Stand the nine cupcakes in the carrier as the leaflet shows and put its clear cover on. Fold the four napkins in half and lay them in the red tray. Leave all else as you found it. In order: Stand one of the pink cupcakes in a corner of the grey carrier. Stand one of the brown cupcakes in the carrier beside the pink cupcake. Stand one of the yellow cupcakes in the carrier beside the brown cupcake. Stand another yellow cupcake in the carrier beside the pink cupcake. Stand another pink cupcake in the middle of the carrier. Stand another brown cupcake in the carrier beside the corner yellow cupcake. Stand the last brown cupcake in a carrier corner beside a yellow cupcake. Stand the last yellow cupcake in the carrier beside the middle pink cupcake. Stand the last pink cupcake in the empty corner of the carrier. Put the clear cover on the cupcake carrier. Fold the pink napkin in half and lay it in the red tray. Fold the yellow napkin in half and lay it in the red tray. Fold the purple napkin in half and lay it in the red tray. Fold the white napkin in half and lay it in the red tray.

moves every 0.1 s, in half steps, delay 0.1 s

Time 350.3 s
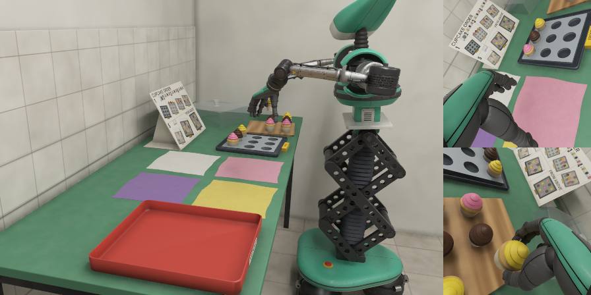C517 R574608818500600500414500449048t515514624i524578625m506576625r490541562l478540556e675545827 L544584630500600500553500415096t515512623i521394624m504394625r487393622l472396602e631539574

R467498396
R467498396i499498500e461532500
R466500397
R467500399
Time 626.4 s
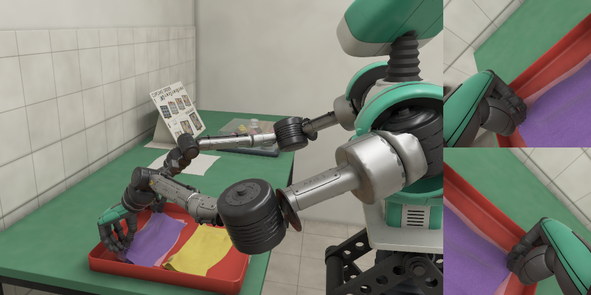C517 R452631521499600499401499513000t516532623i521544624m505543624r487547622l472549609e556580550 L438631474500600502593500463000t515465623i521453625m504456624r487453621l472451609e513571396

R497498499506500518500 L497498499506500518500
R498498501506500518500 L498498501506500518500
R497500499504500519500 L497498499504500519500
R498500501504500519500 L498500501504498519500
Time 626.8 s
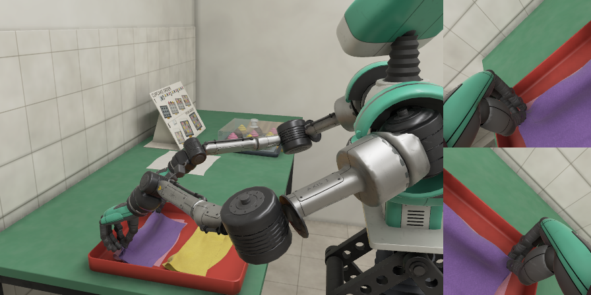C517 R451631521489599502401489513000t516532623i521544623m505543624r487547622l472549609e558582552 L437631474490599505592511463000t515465623i521453625m504456624r487453621l472451609e514573393

R498500501506500518500 L497498502504500519500
R498498501505500516500 L497500499506500518500
R498500501504500514500 L497498499505500516500
R497498499503500512500 L500498500504500511500
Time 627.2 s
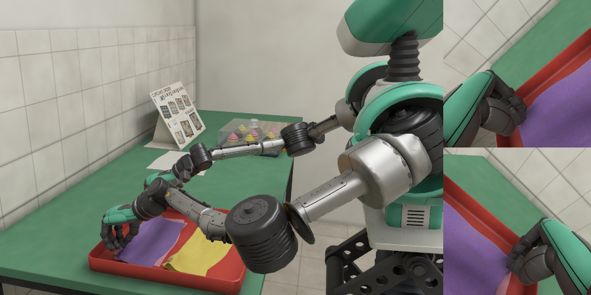C517 R450630521477597504403477512000t516532623i521544623m505543624r487547622l472549609e562584553 L436631474478597508590524464000t515465623i521453625m504456624r487453621l472451609e516575391

L501498502501500506500
R500498500
hold
hold
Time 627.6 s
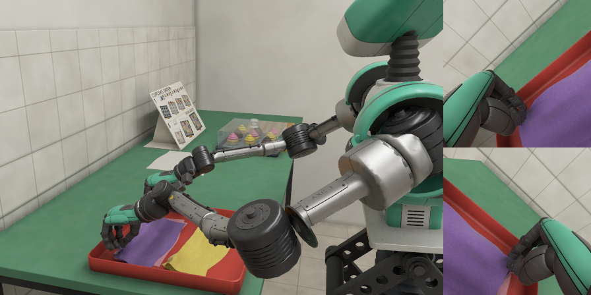C517 R449630521473596505404473512000t516532623i521544623m505543624r487547622l472549609e563586553 L436631474474596509589527464000t515465623i521453625m504456624r487453621l472451609e517576390

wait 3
R501498502
hold
hold
R500500500
hold
hold
R500498500t503531486i498486492m500496496r500502500l500502500 L498498501t504470486i497517491m501505497r500498500l500498500
R498496501t501516495i500503500m499508500r499510501l499510501 L498496501t502485495i499498500m500493501r499489501l499492501
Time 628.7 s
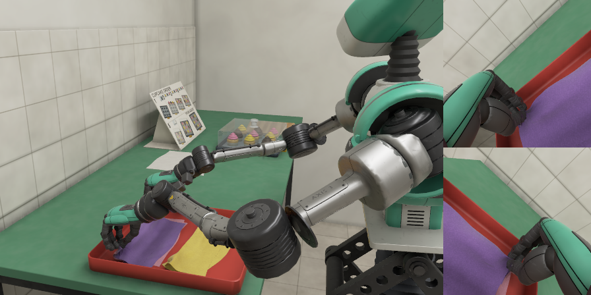C517 R449630521473596505404473512000t516532623i521544623m505543624r487547622l472549609e563585554 L436631474474596509589527464000t515465623i521453625m504456624r487453621l472451609e517576390

R498494501t499498501i500519502m499520502r500516500l499517501 Lt501504501i500484502m499482502r499484501l499481501
Rt499490502i500523502m499524503r500517500l500518500 L500496500t500512501i500480501m499478501r500482500l500479500
R500496500t499485502i500521500m499519500r501511499 L499496498t500517503i499480500m499483500r501489499
R500496500t500490501i500512500m500511500r501509500l501507499 L499494498t499511501i500488499m500489500r501491499
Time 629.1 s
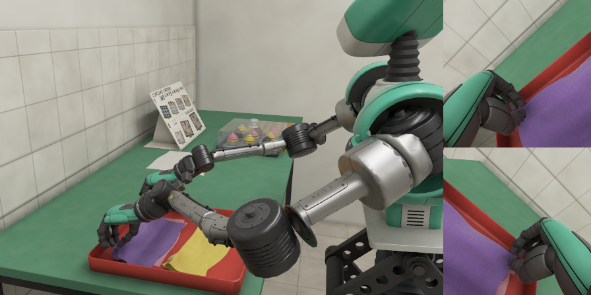C517 R449630521473596505404473512019t515529624i521563626m504564626r487563622l471566610e563585554 L436631474474596509589527464017t515470623i521438626m504437625r487436622l471432610e516576390

Rt500497500i500504499m500504499l501505499 Li500495499l501497499
R500498500i500500501m500501500r500504500
Ri500499500 Li500501500
Rl500501500
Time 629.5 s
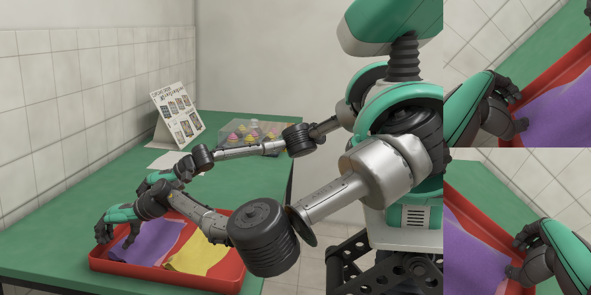C517 R449629521473596505404473512032t515523624i521571625m504571625r488570622l472571609e563585554 L436630474474596509589527464032t515477624i521430625m504430625r488430621l472428609e516576390

hold
hold
R500488500 L500488500e496490498
R500476500t500497500i500504500m500503500r500504500l500504500 L501474502t500503500i500496500m500496500r500496500l500496500e494484494
R501462502t500491500i500509500m500509500r500509500l500509500 L499462503t500509500i500490500m500491500r500490500l500492500
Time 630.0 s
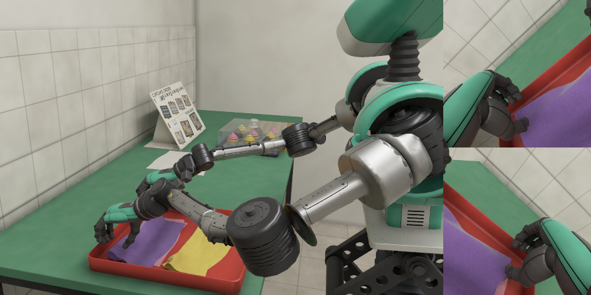C517 R449627522473596505405473512032t515523624i521570625m504571625r488571622l472573609e563584554 L436628474474596509589528464033t515477624i521430625m504429625r488429621l472427609e516574389

R501462502t500486500i500514500m500514500r500513500l500512500 L501462502t500514500i500485500m500486500r500486500l500486500
R498466504499502494500t500483500i500517500m500517500r500515500l500515499 L497466502499500494500t500518500i500483500m500483500r500484501l500484499
R498476504496502486500t500487500i500513500r500513500l500511499 L496476505496502486500r500488500l500488499
R496480505493502481500 L496482509495502480500i500493500
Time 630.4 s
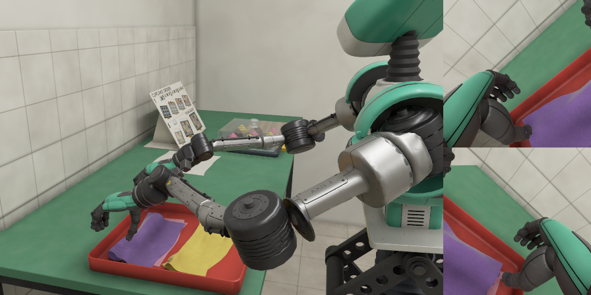C517 R449621522476597505404475513063t515508624i521586625m504586625r488586622l472588609e562583555 L435622474476597508590525464064t514492624i521413625m504414625r488413622l472411609e515572389

R497482506494502478500e475470496 L494482510494502478500
R498482508494502478500l500501500 L494480510494504478500r500499500
R498482508495502480500l500501500 L494480510494504478500
R499484505494502482500 L496484509494502482500
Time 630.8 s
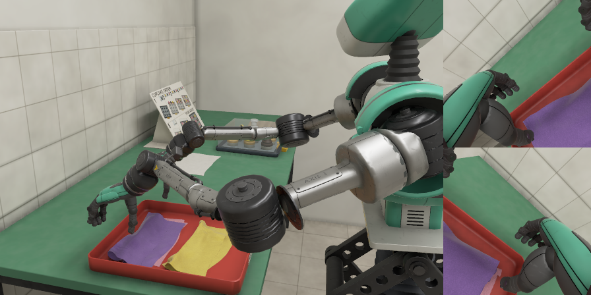C517 R449618523490600501402490515072t515503624i521591625m504590625r488591622l472592608e557577554 L435618476491599505592510462073t514497624i521409625m504409625r487409621l472407608e512568394

R498486504497502488500 L497488506496500489500
R499494503 L498494501499500494500
R500498500499500498500 L500496500
hold
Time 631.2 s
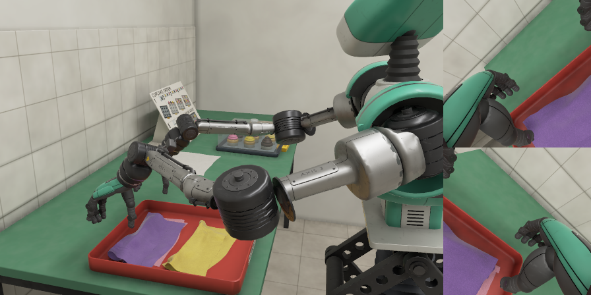C517 R449616524498600499401498516072t515503624i521591625m504590625r488591622l472593608e554574552 L434616477499600503592502461073t514498624i521409625m504409625r487409622l472407608e510565398

hold
hold
B500498500
B501494500
B502487500
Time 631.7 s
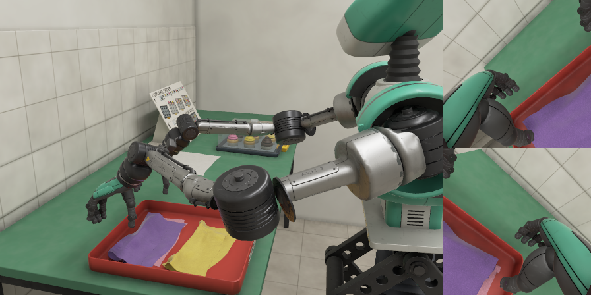C517 R449616524498600499401498516072t515503624i521591625m504590625r488591622l472593608e554575553 L434616477499600503592502461073t514498624i521409625m504409625r487409622l472407608e510565398

B502479500
B503471499
B503465499
B504459499
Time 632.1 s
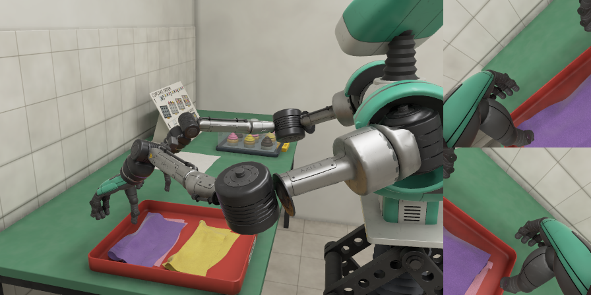C517 R450616533498600499401498516072t515503624i521591625m504590625r488591622l472593608e556575564 L436616486499600503592502461073t514498624i521409625m504409625r487409622l472407608e512565410

B505453499
B506447499
B506442499
R500500504 B507437499
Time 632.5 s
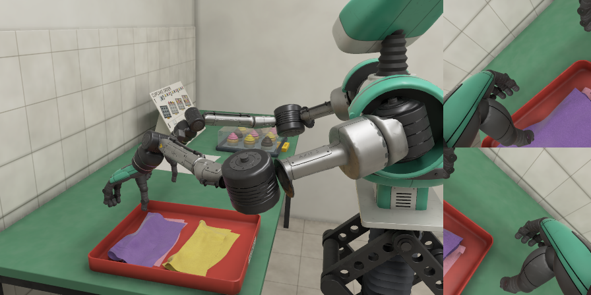C517 R454616553498600499401498516072t515503624i521591625m504590625r488591622l472593608e559575584 L439616506499600503592502461073t514498624i521409625m504409625r487409622l472407608e515565430

B507433499
B508430499
B507428499
B508426499
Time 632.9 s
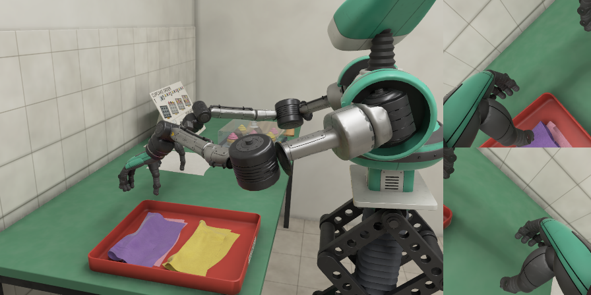C517 R458616577498600499401498516072t515503624i521591625m504590625r488591622l472593608e563574604 L443616530499600503592502461073t514498624i521409625m504409625r487409622l472407608e518565451

B508424499
B508423499
B508423498
B508425498
